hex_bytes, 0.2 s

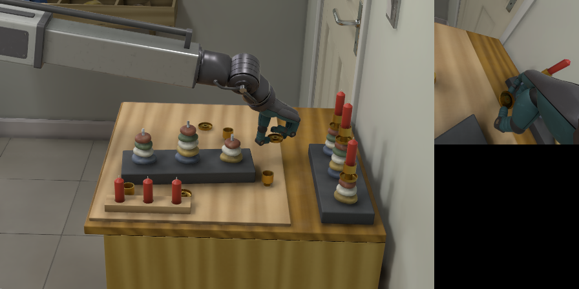R 158 803 1491, -1 100 -1, 85 1 53, 14, tips 17 24 104, 17 72 105, 7 33 74, -8 28 68, -17 31 59. Base. Camera 1667, 1 48 88, 100 -3 0

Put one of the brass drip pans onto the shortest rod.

82F6486A2800800800FEC8008008008008008008038027F3800800800800800800800800800
